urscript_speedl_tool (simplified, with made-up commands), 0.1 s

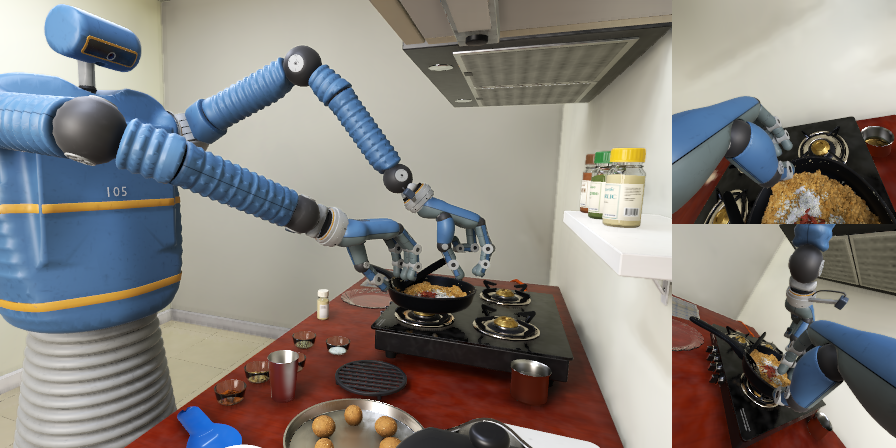R 144 268 1069, 44 87 23, 76 -50 42, 30, tips 27 47 198, 37 102 200, 7 103 200, -22 103 194. L 363 264 1144, 18 97 -13, -98 18 -5, 26, tips 27 -49 198, 42 -101 200, 11 -101 199, -18 -65 107. Camera 486, 0 13 99, 100 -2 0

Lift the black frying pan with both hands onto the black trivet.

right: speedl(in_tool([0.000, 0.000, 0.000, 0.00, 0.00, 0.00]), a=5)
right: rq_move(205)
right: set_thumb([0.000, 0.000, 0.000])
right: set_index([0.000, 0.000, 0.000])
right: set_middle([0.000, 0.000, 0.000])
right: set_ring([0.000, 0.000, 0.000])
left: speedl(in_tool([-0.004, 0.001, 0.004, 0.00, 0.00, 0.00]), a=5)
left: rq_move(212)
left: set_thumb([0.000, 0.000, 0.000])
left: set_index([0.000, 0.000, 0.000])
left: set_middle([0.000, 0.000, 0.000])
left: set_ring([0.000, 0.000, 0.000])
